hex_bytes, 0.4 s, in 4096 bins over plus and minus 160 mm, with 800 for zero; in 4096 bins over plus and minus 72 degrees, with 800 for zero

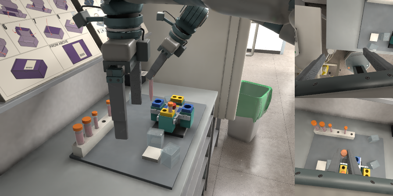R 7 307 805, -52 83 21, 39 1 92, 20. L -43 254 429, 0 100 0, 16 0 99, 128. Base. Camera 1484, -1 45 89, 100 2 0

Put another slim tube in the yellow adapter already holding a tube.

5CF874828800800800DEF800800800800800800000800800800
